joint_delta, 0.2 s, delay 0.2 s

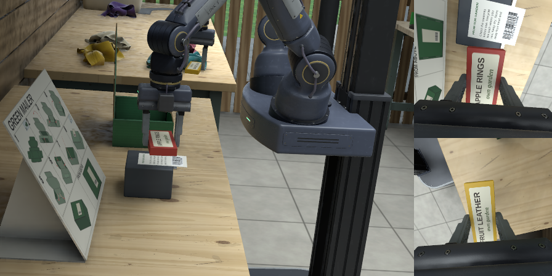R joints 21 5 -1 130 -29 41 -76, 294 -329 158, 0 0 -100, 97 -25 0, 44. L joints -2 36 -47 86 12 55 -130, 451 461 159, 0 0 -100, -100 -3 0, 57. Torso joints 533. Base. Camera 566 1884 637, -14 -94 -31, -99 12 9

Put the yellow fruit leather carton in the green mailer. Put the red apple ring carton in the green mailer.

R444585489384524539837495 L301512429606526464793496 T501 B500500500
